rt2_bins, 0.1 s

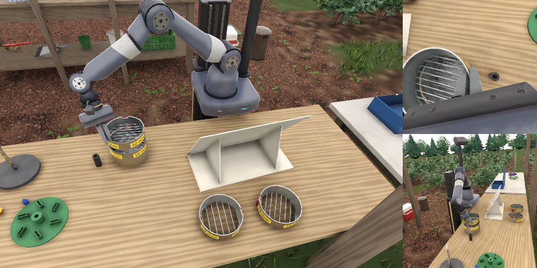R 307 -518 136, 45 20 -87, 42 -91 0, 5. Base. Camera 994 -352 835, -67 20 -72, 23 97 5

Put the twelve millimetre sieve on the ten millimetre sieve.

0 128 129 127 128 129 129 255 128 128 128
